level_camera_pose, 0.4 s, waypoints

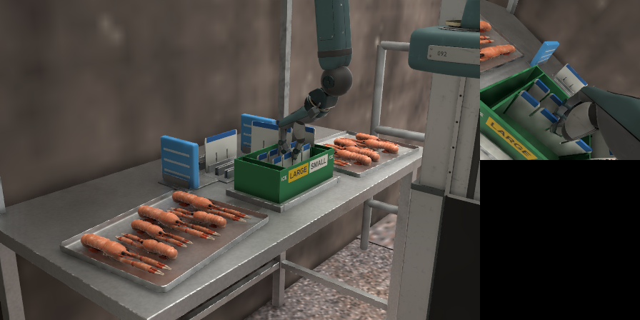R 139 421 1304, 2 100 2, -76 0 65, 0, tips 15 40 124, 24 54 125, 7 54 125. Base. Camera 522, 0 32 95, 100 0 0
R535605576502600502424500565000t500500500i500500500m500500500 B500500500

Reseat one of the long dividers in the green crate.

R535600576501600502424500565000t501506498i500499499m500497499
